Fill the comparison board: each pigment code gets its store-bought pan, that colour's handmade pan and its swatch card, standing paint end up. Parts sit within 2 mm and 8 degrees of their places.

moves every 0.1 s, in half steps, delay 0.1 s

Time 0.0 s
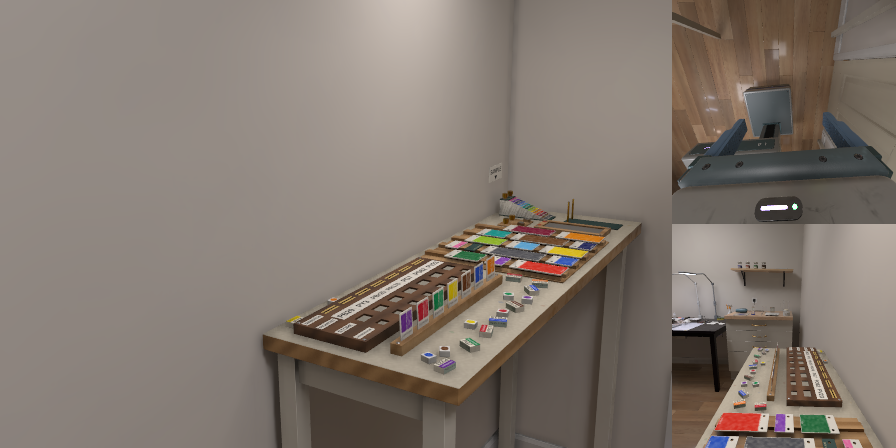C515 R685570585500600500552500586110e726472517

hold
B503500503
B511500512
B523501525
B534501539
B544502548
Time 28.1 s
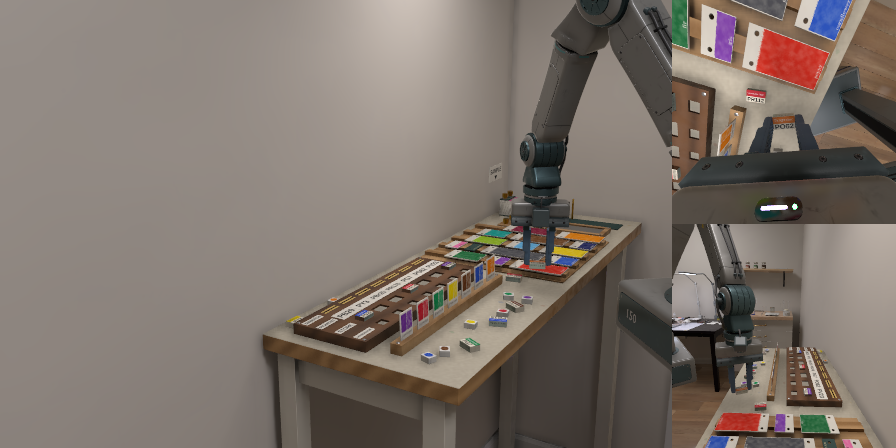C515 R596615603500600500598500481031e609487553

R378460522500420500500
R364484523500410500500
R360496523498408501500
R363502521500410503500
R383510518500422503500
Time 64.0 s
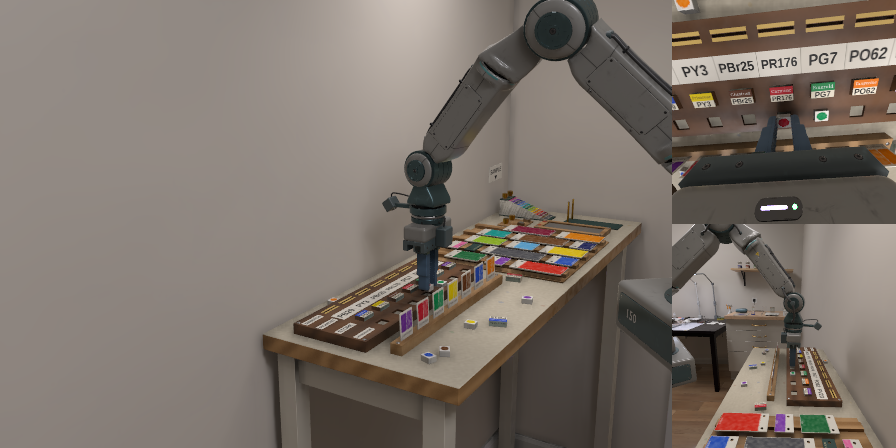C515 R538621582500600500558500582020e585499541

hold
R500504500
R501508502
R503512500
R502512499
R500508500
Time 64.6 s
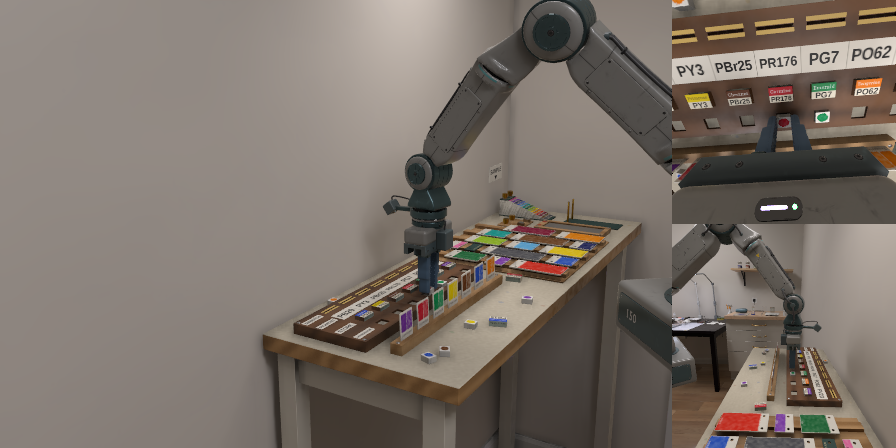C515 R539623582500600500558500582020e584500541

R500506500
hold
hold
R500502500500500500510
hold
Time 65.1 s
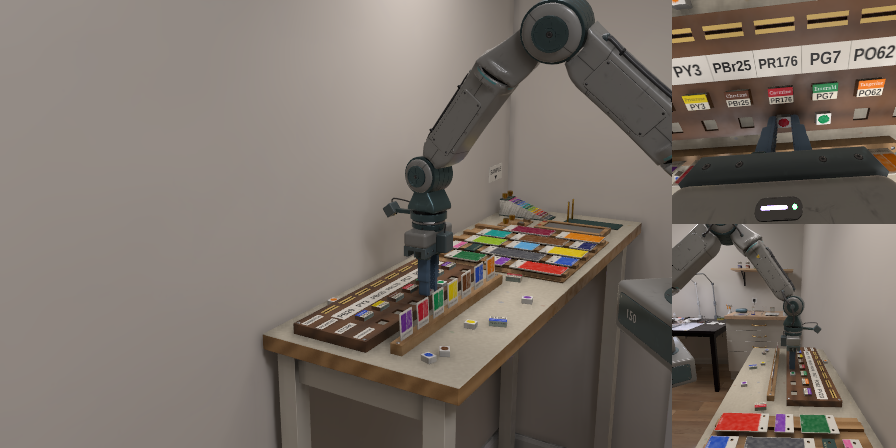C515 R539624582500600500558500582020e584500542

hold
hold
R500498500
R500488500
R500474497
R508448487500498500500
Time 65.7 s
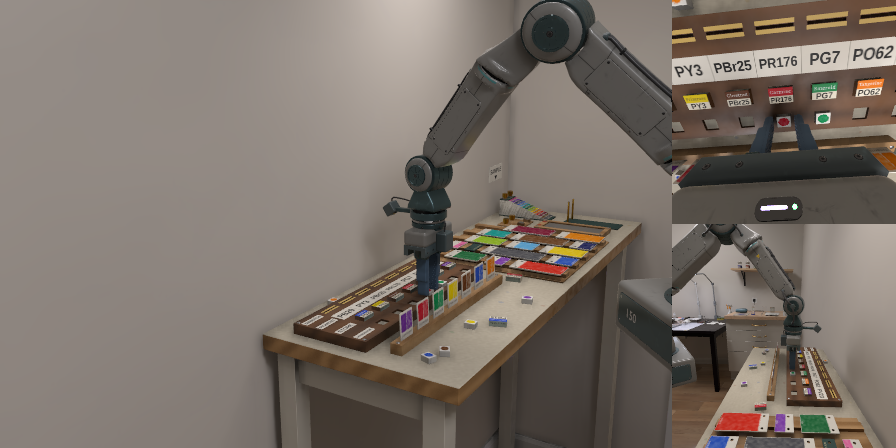C515 R539622582500600500558500582030e584500542

R515428471
R532432433500494500500
R546454402500492500500
R556492385499490498500
R554526389499490498500e528476451
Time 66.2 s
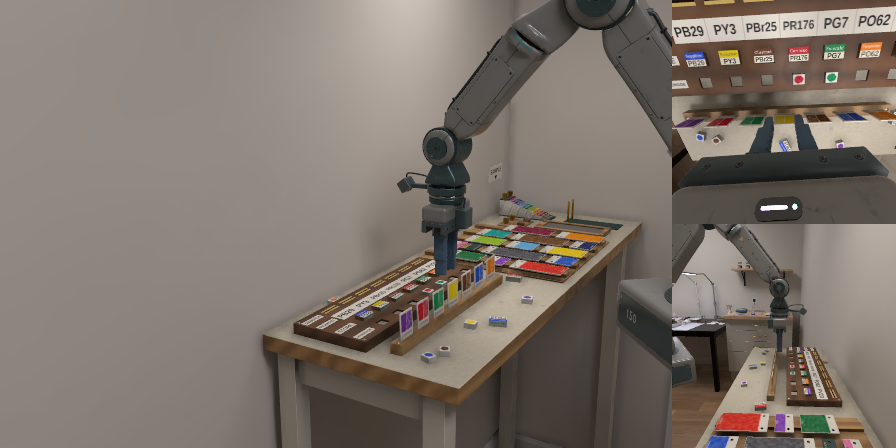C515 R546608566499600500554500584030e596488532

R538558418
R522572453500496500500
R510562483
R502538496
hold
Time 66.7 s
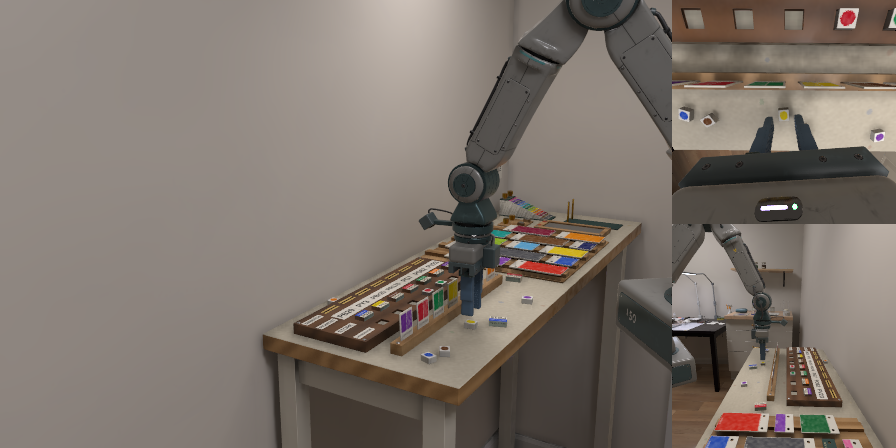C515 R554623551500600500550500587030e595488526

R500504500
hold
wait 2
R500506500
R498514501
R498518501
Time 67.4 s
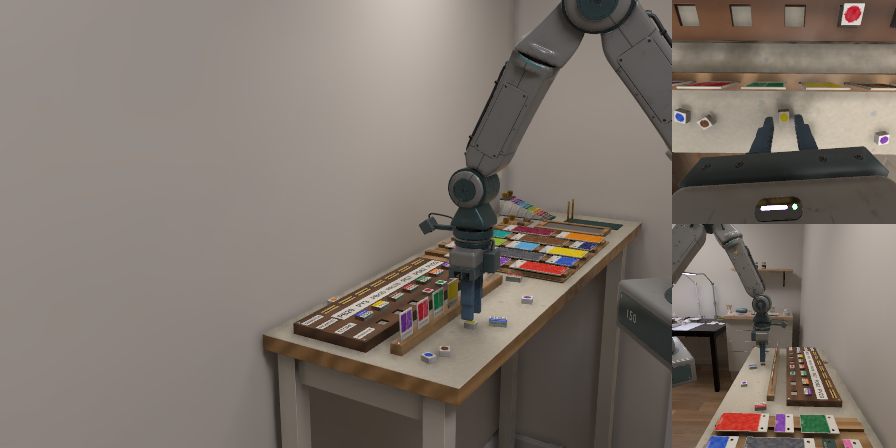C515 R554624551500600500550500587030e593490527

R500516500
R500510500
R500506500
hold
hold
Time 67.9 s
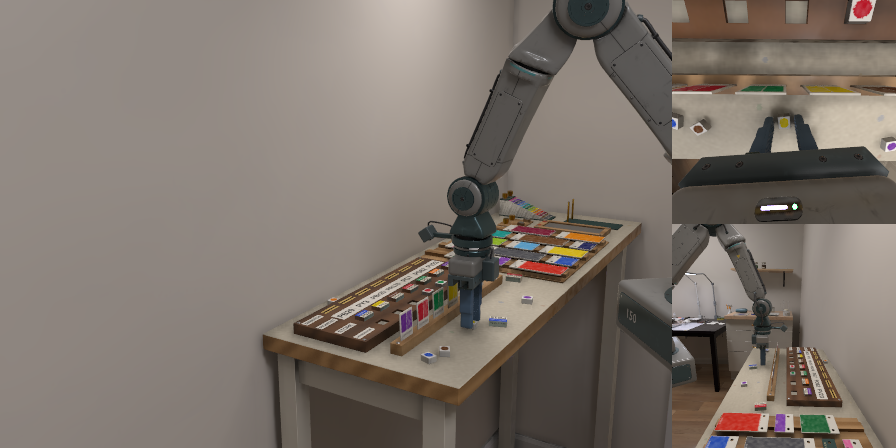C515 R553628551500600500550500587030e590492528

hold
R500500500500500500484
hold
hold
hold
R500494500500500500495
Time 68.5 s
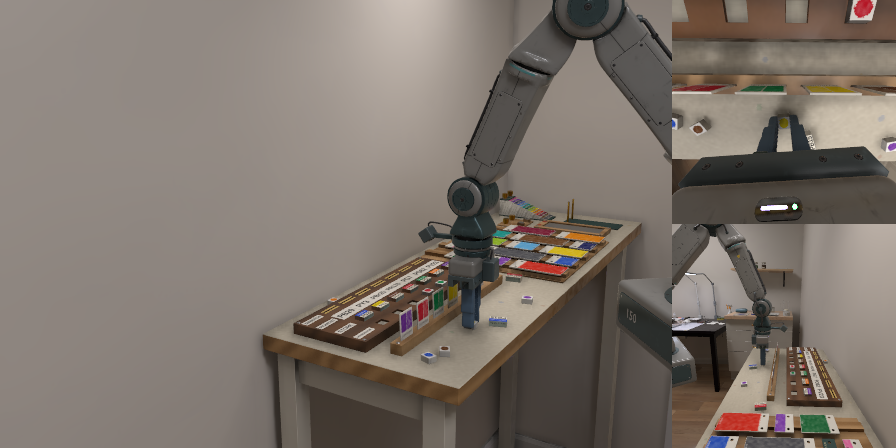C515 R554628551500600500550500587017e590492528

R501484502
R498460501500498500500
R494432502500492500500
R479414506500472500500
R457416513500440500500
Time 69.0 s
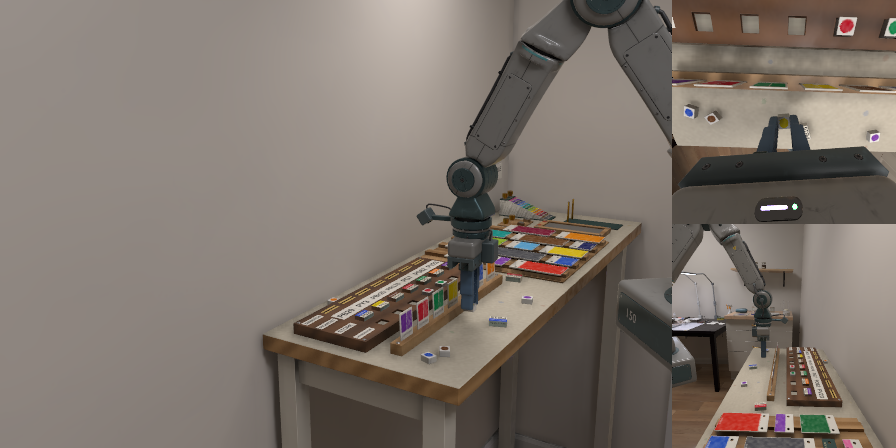C515 R552617551500600500546500589017e596488526

R436436518500414500500
R423466521500398500500
R418488522500392500500
R417498523500388500500
R424508522501398502500
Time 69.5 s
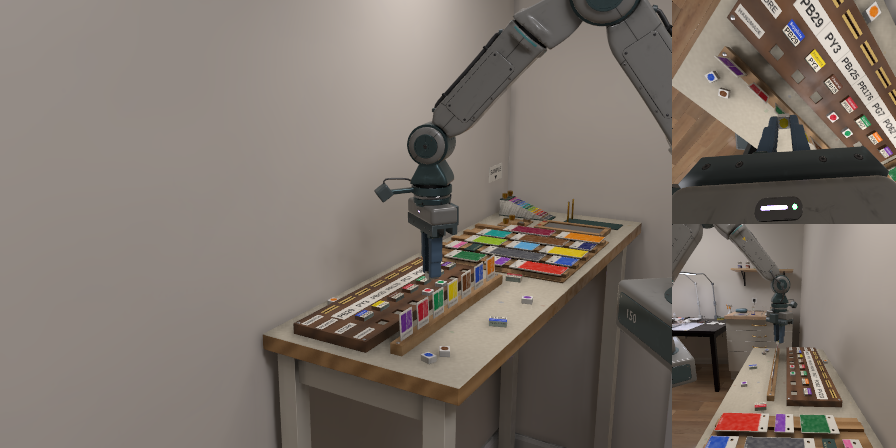C515 R534605556501600500463500593017e597487531

R436520518500414503500
R456540511500440503500
R478564504501468502500
R493568500
R500550500500498500500
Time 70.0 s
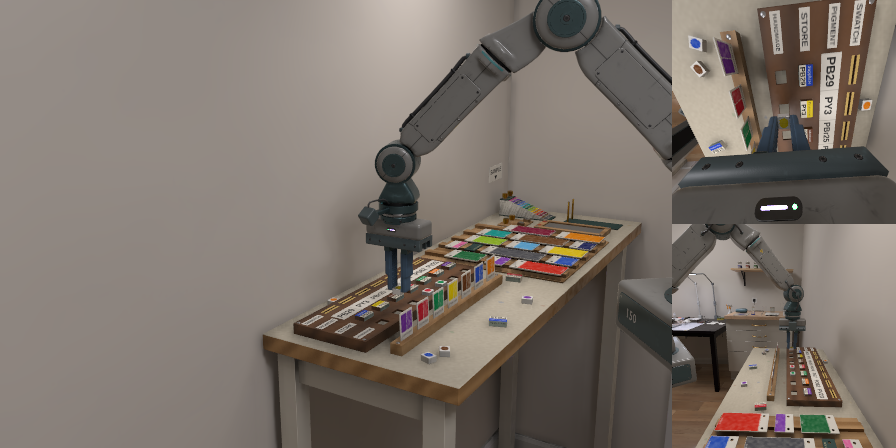C515 R522616559500600500419500558017e586497540

R501526502
hold
R500502500
hold
R500500500
hold
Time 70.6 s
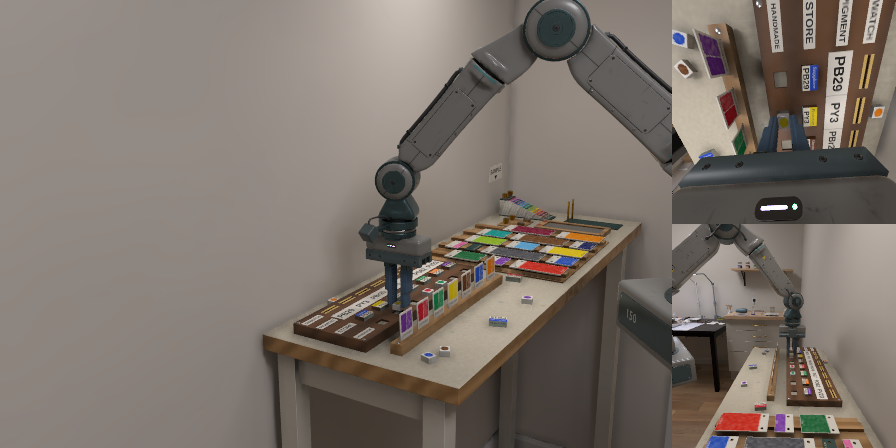C515 R522621559500600500418500558017e583501541

hold
R499504498
R498508497
R499512498
R500512500
R500510500
R500510500
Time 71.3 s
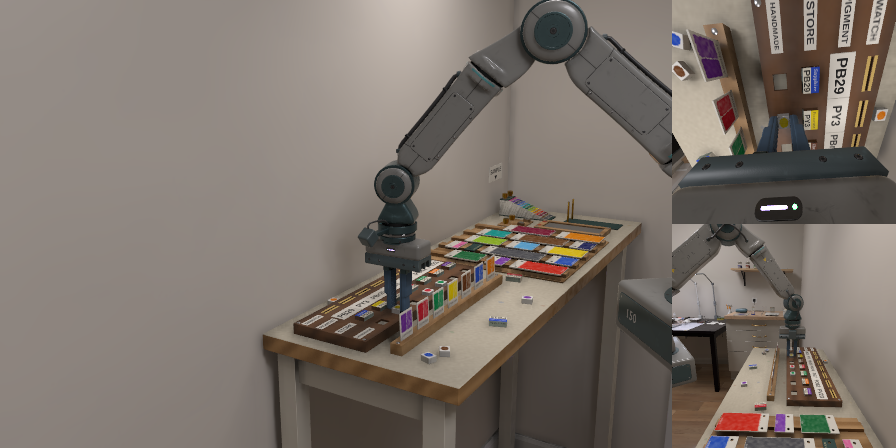C515 R522623559500600500418500558017e582502541

hold
hold
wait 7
R500500500
hold
hold
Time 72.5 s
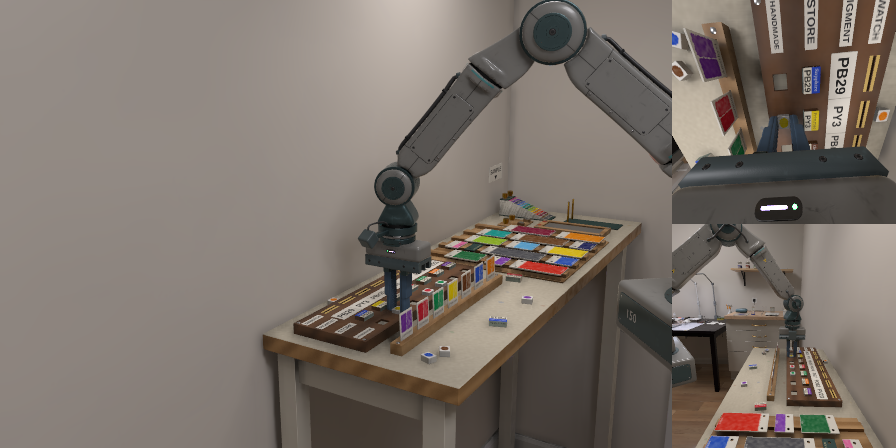C515 R522624559500600500418500558017e582502541

hold
R500500500500500500515
hold
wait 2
R500498500
R500490500
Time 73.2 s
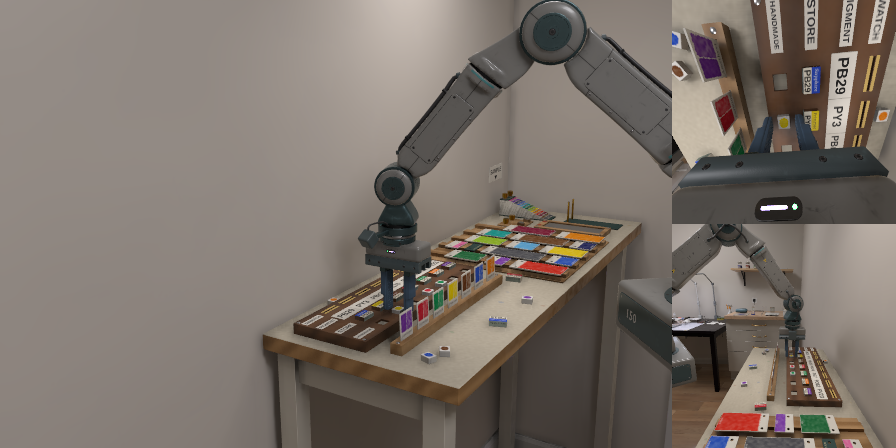C515 R522624559500600500418500558032e582502541

R500472497
R502442493500502500500
R507428472500508500500
R515436434500516500500
R522458396500524500500
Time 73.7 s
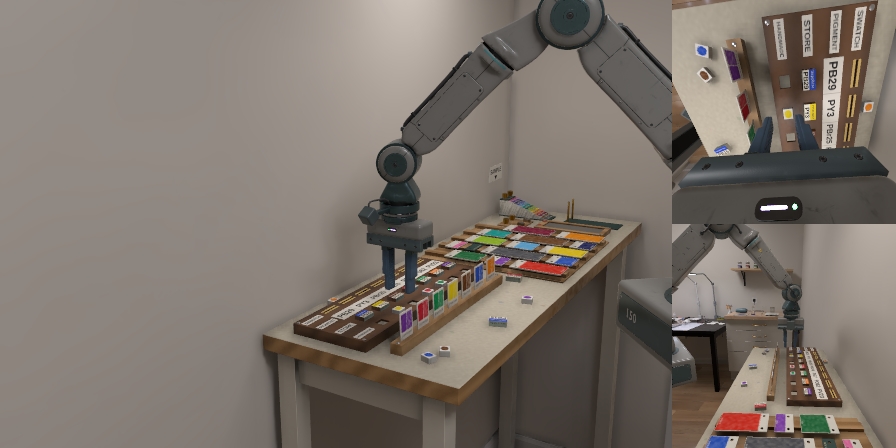C515 R523612555500600500421500561032e587496538

R525480373500530500500
R525500368500532500500
R524522376499530498500
R521542402499524498500
R513566440500514500500
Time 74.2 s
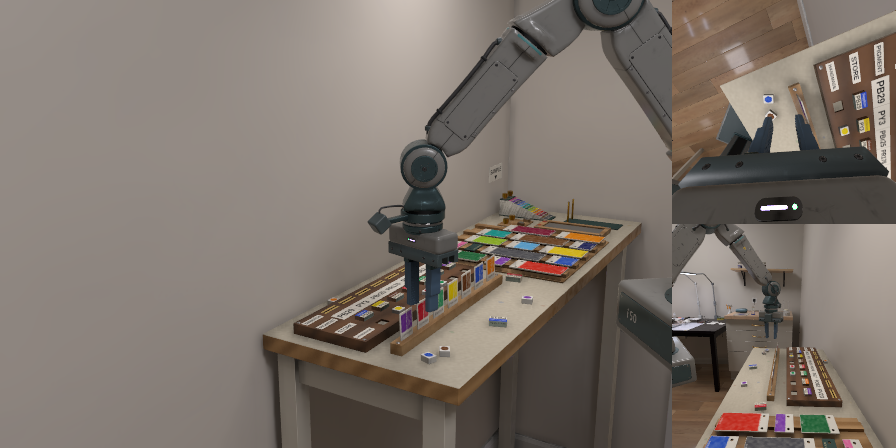C515 R529611522500600500440500580032e593489522

R505572474500506500500
R502556493
R500530500
hold
R500502500
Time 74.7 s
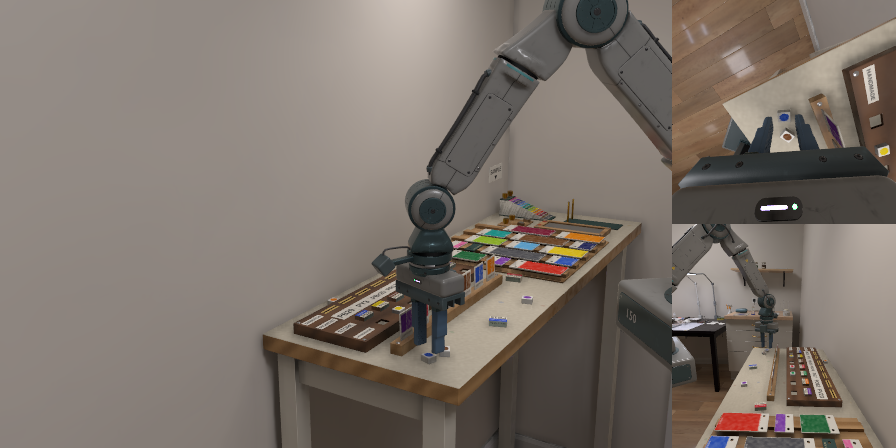C515 R531624517500600500443500582032e585495517

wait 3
R500506500500502500500
R497514500
R497518500
R500516500
R500512500
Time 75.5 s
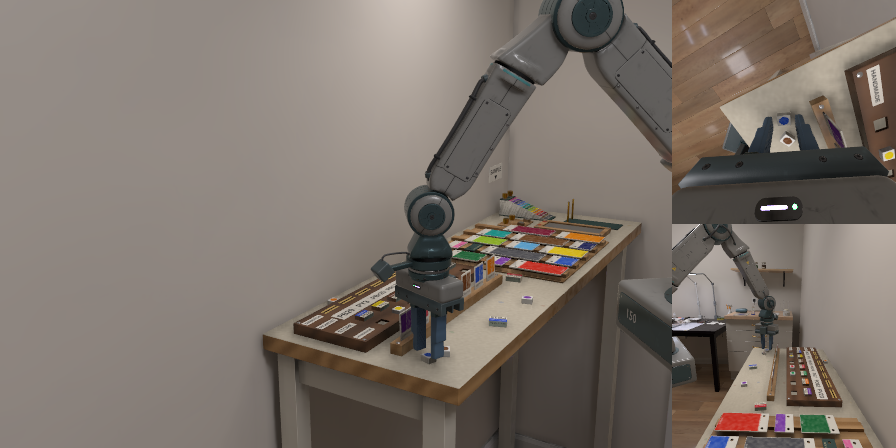C515 R530626517500600500444500583032e584497517

R500506500
R500502500
hold
hold
hold
R500500500500500500485
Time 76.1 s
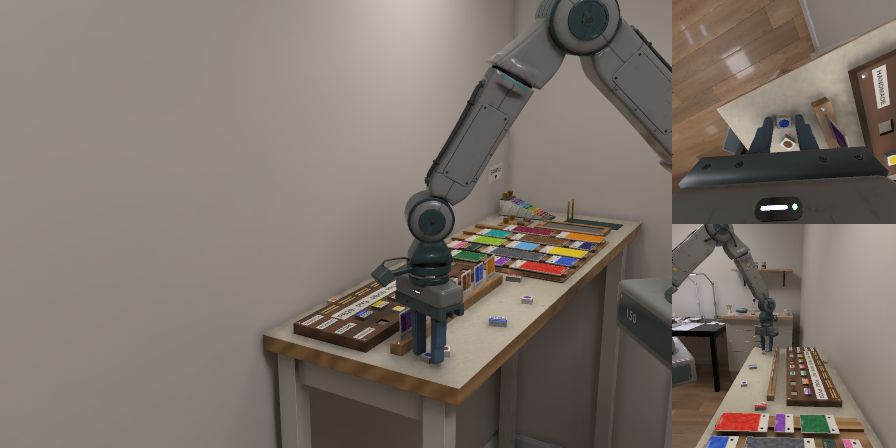C515 R530628517500600500444500583032e583498517

hold
hold
hold
R500496500
R500488500500500500496
R500466503500502500500
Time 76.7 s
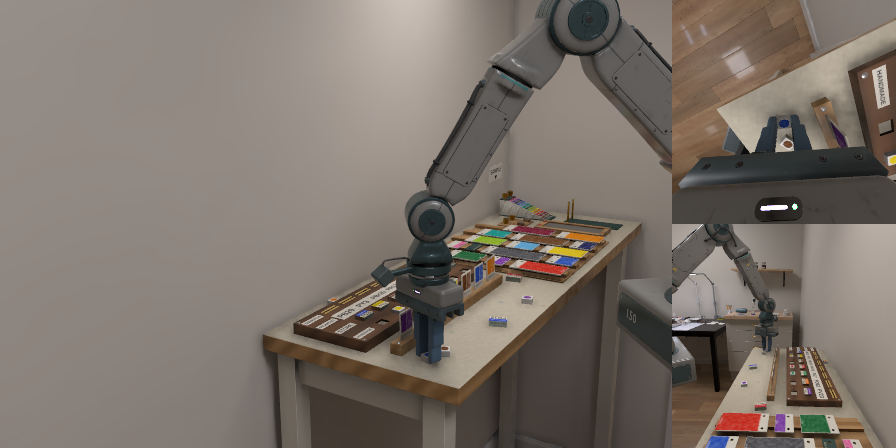C515 R530628517500600500444500583020e583498517

R498440504500504500500
R490422517500520500500
R480416540500544500500
R467430563499570498500
R459456579499590498500
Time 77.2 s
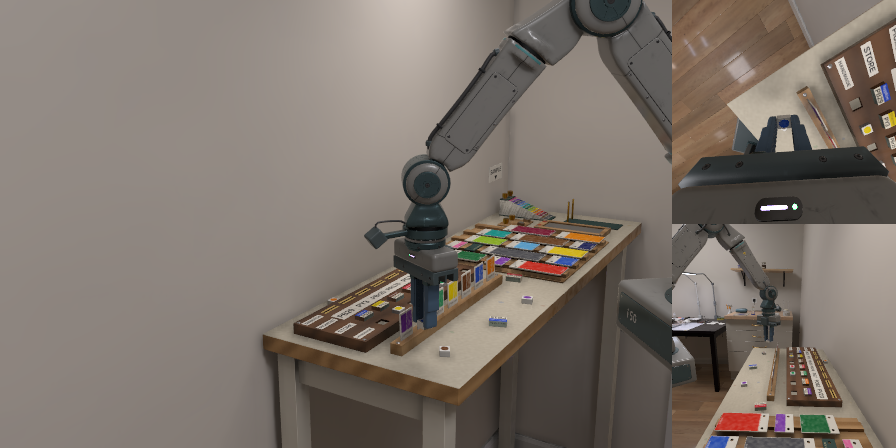C515 R528612521500600500458500591020e591491518

R454482585500598500500
R451496587502600499500
R456508578500590500500
R467526560500570500500
R482546539501544502500
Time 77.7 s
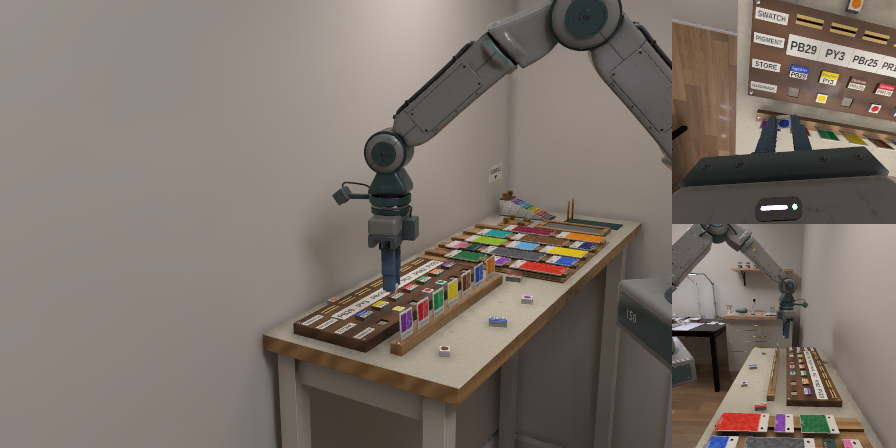C515 R517607542501600499540500591020e584496520

R490564517501520502500
R498564504
R500544500
R502522499
hold
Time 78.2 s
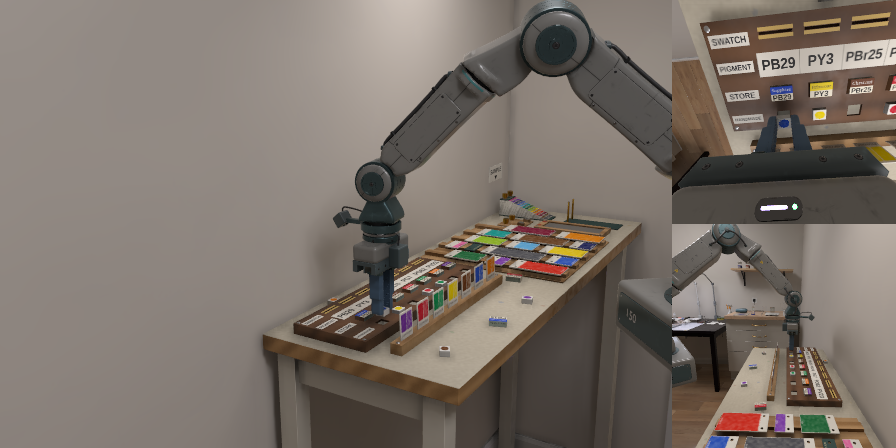C515 R514620548500600500558500581020e576504522

hold
hold
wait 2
R498504501
R498508501
R498510501e494508495
